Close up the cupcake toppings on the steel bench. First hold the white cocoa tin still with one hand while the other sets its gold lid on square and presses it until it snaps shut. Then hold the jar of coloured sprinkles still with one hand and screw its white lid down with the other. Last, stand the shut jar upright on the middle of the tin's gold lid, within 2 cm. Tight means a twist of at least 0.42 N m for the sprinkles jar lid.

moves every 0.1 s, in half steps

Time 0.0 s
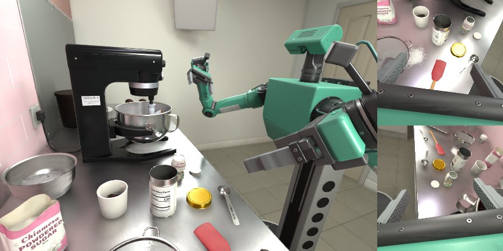C520 R521534477503548412413458473110e548581573 L537539323444562554570501571110e633570298

R504498503 L504498503
R504496503 L504494503
R501486502e499488498 L502484504e500484500
R501472502e499474498 L502472504e500472500
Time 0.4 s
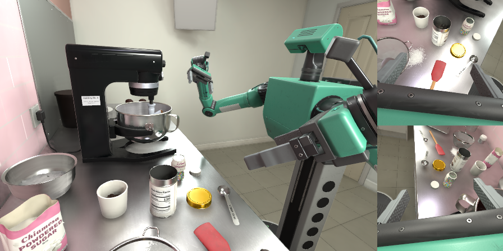C520 R521532477504548413413458473110e547580572 L537537323444562555570501571110e633569298

R504462503e500464500 L504462503e500462500
R504454503e496458497 L504452503e499452498
R504446503e494452496 L503444501e500444496
R502450504e496454497 L503450501e501448497
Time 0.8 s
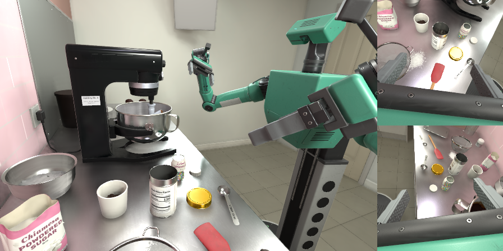C520 R521521477504548413414458473110e547571572 L537526323444562554570501571110e633559297

R502456504e499460498 L504456503e500456500
R501460502e500462500 L502458504e498460501
R503458501e499460498 L502456504e499456498
R504460503e502462499 L504460503e500460500
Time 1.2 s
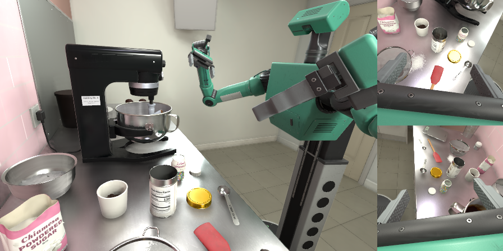C520 R521512477504548413413458473110e547561572 L537517323444562554570501571110e633550297

R504456503e502460499 L504456503e500456500
R502454504e500458500 L504454503e500454500
R502454504e499456498 L504454503e499452498
R502458504e500458500 L502456504e500456500
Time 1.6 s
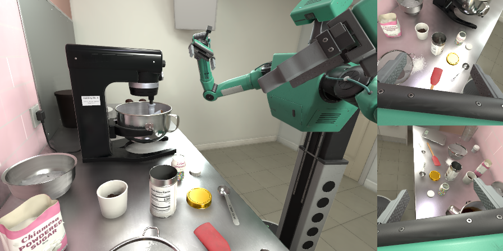C520 R521502477504548413413458473110e547552572 L537508323444562554570501571110e633540297

R504460503e500462500 L502458504e500458500
R504460503e499462498 L504458503e500458500
R504464503e502464499 L503462501e498462501
R503472501e504470500 L504472503e499472503
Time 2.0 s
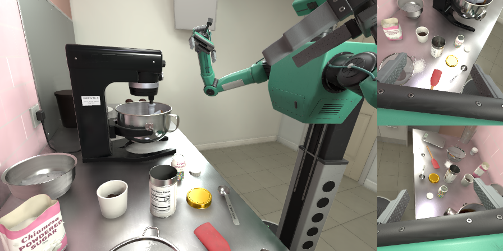C520 R521495477503548413413458473110e547543572 L537499323444562554570501571110e633532297

R501484502e504484500 L504486503e499484503
R502494504
hold
L502496504
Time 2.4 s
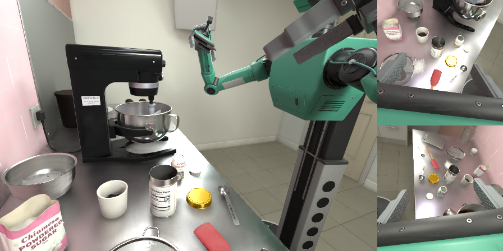C520 R521494477503548413413458473110e548541573 L537499323444562554570501571110e633531298

hold
hold
R505506496500502500500 L501506506
R504518485501506497500 L494520512501500502500
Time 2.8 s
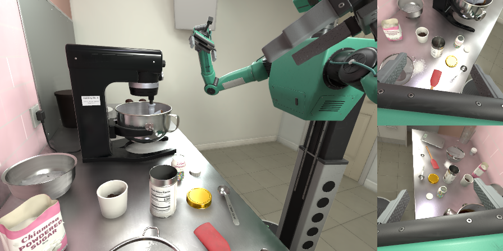C520 R521494476503548413413458474110e548542573 L537499323444562554570501571110e633531298

R502536468504512494500 L484542519504500505500
R502556448506518490500 L476566525508500507500
R504572434510524489500 L469586533509502509500
R505578427510526489500 L465594534509502509500
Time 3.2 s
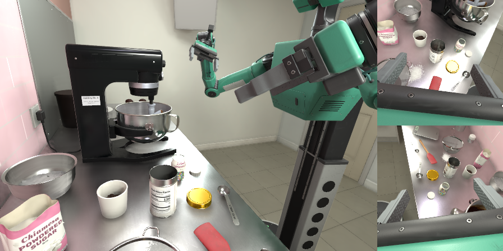C520 R521508463494554416407466485110e548545570 L530516329441556558571501571110e632545303

R505580427510526489500 L466596536509500509500
R505582427509528487500e489534450 L467596538509500509500
R505582427509528487500 L465598539509500509500
R506584424510528489500 L464598537509500509500
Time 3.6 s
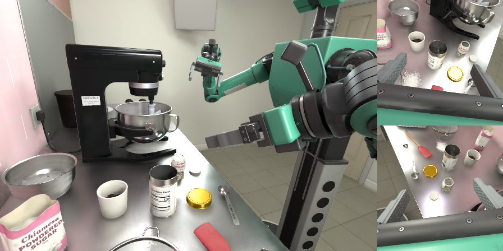C520 R522526446483560422403476503110e546552560 L522538337437547562571500571110e633562313

R507582426510528489500 L466596536509502509500e496568557
R507582426511528486500 L467596538509502509500
R506582429511526486500 L465596539509500509500
R506582429510526489500 L466598536509500509500
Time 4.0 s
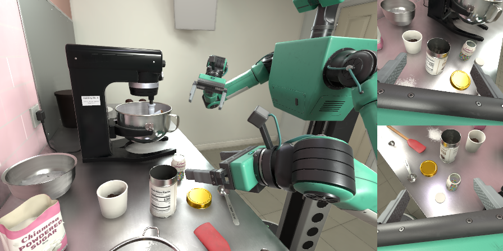C520 R522545429475569432403485521110e544559545 L514559345435538566571500570110e633575326

R508584428510528489500 L466598536509500509500
R508582428510528489500 L466596536509500509500e484550563
R508582428509526487500 L464596537509500509500
R506582429509526487500 L463596538509500509500
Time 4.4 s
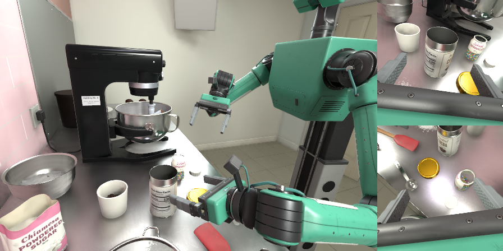C520 R523563413469576443408493539110e546567527 L506581352433529569572500570110e630586339

R506582429510528489500e523530414 L465588539509500509500
R508582428510528489500e528528411 L471578536508500507500
R510580429509526487500e522516416 L477556526504500505500
R508580429509526487500e499488429 L486534518502500504500
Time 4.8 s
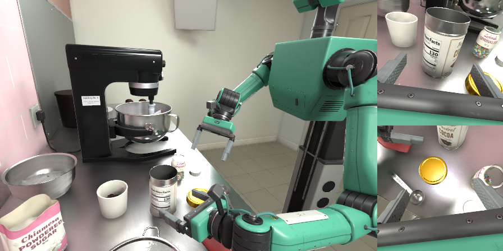C520 R525581396467583456418498557110e551572508 L500596359432522570572500569110e626591350

R500580440510526489500e477462442 L494514512501500502500
R492578451508524489500e468450451
R488564466505520491500e471456463
R488544484504514494500e483472475
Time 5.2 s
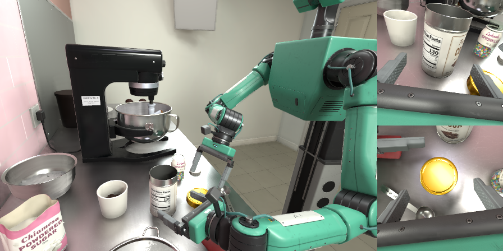C520 R523597386466588466428499570110e545563497 L499598360432521570572500569110e625592351

R493524495
R498508501501502497500
hold
L501498502
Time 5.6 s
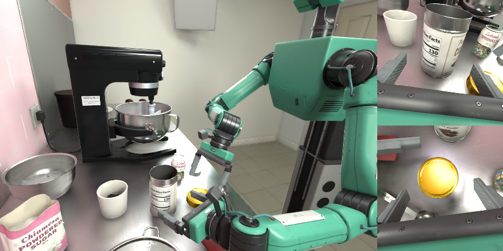C520 R522600385467589468430500571110e545562496 L499598360432521570572500569110e625592351

hold
hold
hold
R502494504 L504494503
hold
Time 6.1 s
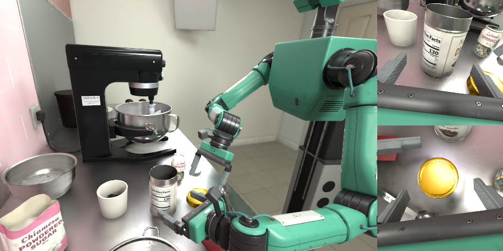C520 R522599385467589468430500571110e545562496 L499598360432521570572500569110e625592351

L504496503
hold
hold
R502508499 L496498511
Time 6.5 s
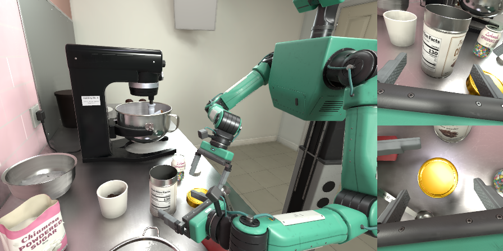C520 R522599385467589468430500571110e545562496 L499598360432521570572500569110e625592351

R499518494 L487500519
R497528488 L475502532
R493536486e499494485 L466504541
R491536486e490482485 L463506544
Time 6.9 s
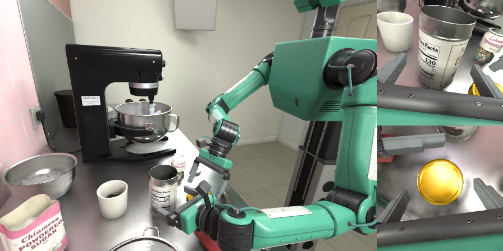C520 R521606383467589468430500571110e546562493 L494598366432521570572500569110e621593354

R489530490e496488487 L466508541
R492522493e503498488 L472506533
R496514495 L481504525
R499506498 L488502517
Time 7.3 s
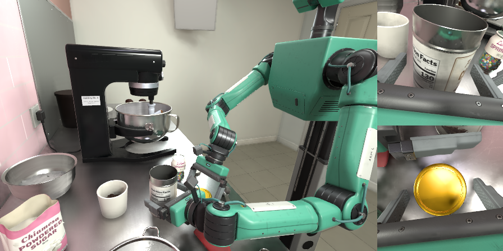C520 R519611380467589468430500571110e545561491 L487601373432521571572500569110e615593357

L492500511
hold
L502498504
R504498503498500501460 L504498503500500500460
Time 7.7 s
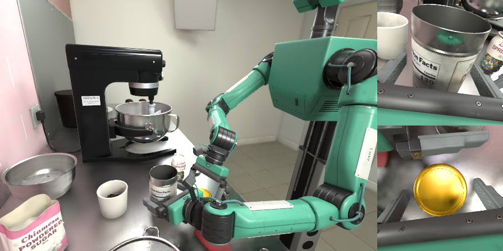C520 R519612380467589468430500571110e546561491 L486601374432521570572500569110e614593358

R504498503498500501460 L504498503500500500460
R501498502500500500460 L502496504500500500460
R501498502 L502496504500500500460
L501496502500500500490
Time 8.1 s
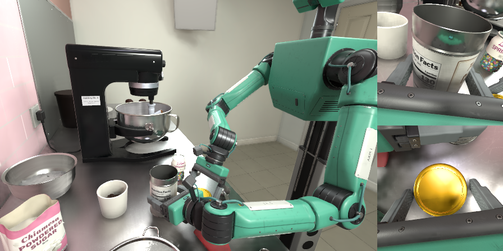C520 R519612380467589468430500571089e546561491 L486601374432521570572500569082e614593358

R504498503500500500460 L503496501500500500490
R504498503500500500490 L503496501500500500490
R501498502500500500490
R501498502500500500490
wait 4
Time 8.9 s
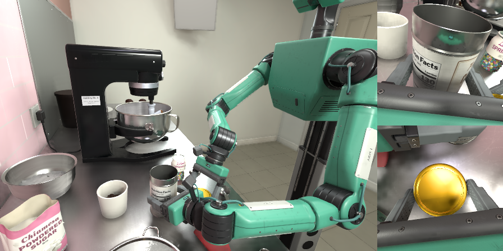C520 R519612380467589468430500571088e546561491 L486601374432521570572500569082e614593358

R503486505
R505470511
R509446523
R509426533500498500500
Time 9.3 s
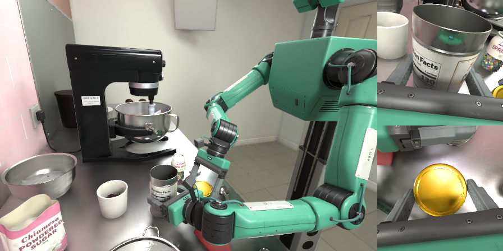C520 R520604383467589467429500571088e544560494 L486601374432521570572500569082e614593358

R504410540
R496404537500498500500
R481404525500496500500
R465410510
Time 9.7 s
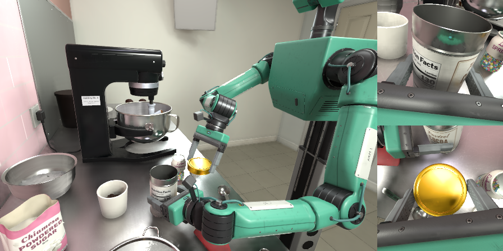C520 R518586389468589467428500569088e537553500 L486601374432521570572500569082e614593358

R447426486500498500500
R433446467500498500500
R425466454498496501500
R428480452
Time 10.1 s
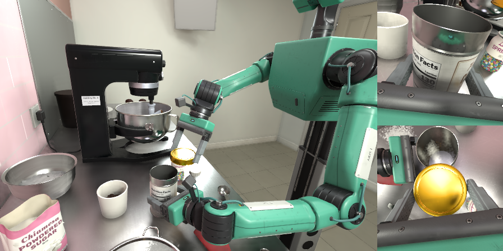C520 R502574382469589466426500567088e534542493 L486601374432521570572500569082e614593358

R443490461
R463494473
R484498490
hold
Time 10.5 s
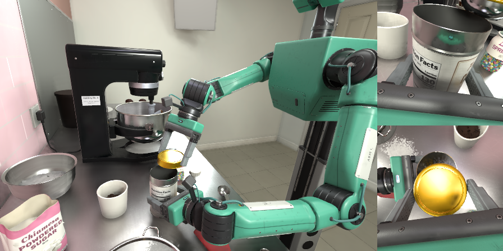C520 R495573376469589466426500567088e534538485 L486601374432521570572500569082e614593358

R502498504
R502498504500498500500
hold
hold
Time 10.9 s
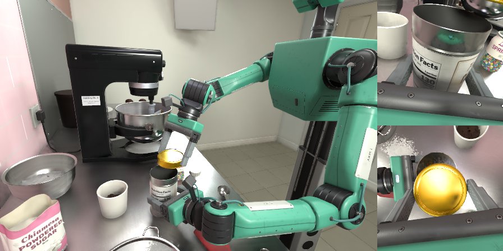C520 R495573376469589465426500567088e534538485 L486601374432521570572500569082e615593358

R498500496
R495502489
R489504481
R486506476
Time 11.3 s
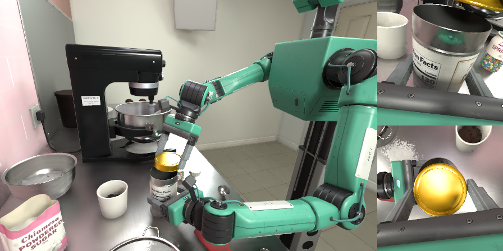C520 R493574374469589465425500567088e535537482 L486601374432521570572500569082e615593358

R485508478
R490508485
R495508494
R499506498
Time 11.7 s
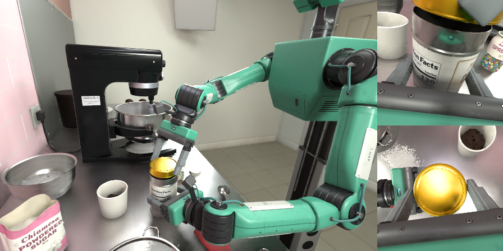C520 R490577369469589466425500567088e537536477 L486601374432521570572500569082e615593358

R501504502
R504502503
hold
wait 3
R503498505
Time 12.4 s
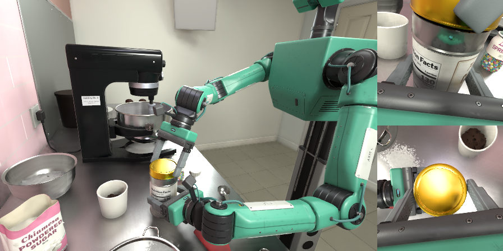C520 R490578369469589465425500567088e537536477 L486601374432521570572500569082e615593358

hold
R502502504
R502504504
R502506504
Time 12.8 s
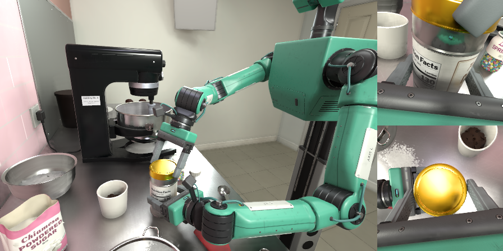C520 R490579369469589465425500567088e537537477 L486601374432521570572500569082e615593358

R502506504
R502508504
hold
hold
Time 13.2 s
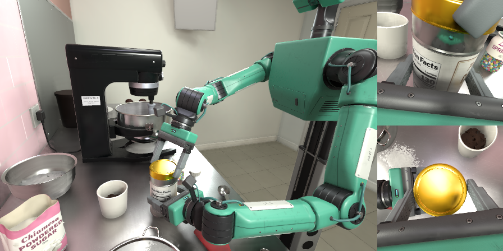C520 R490579369468588465425500567088e537537478 L486601374432521570572500569082e614593358

R502504504
R501502502
hold
R501502502
R501504502
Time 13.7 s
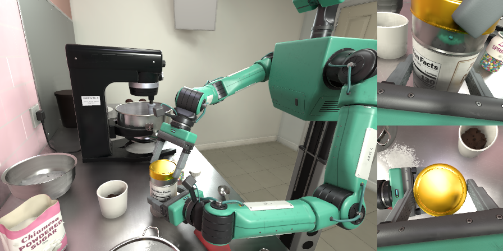C520 R490579369469588465425500567088e537537477 L486601374432521570572500569082e614593358

R502506504
hold
hold
hold
hold
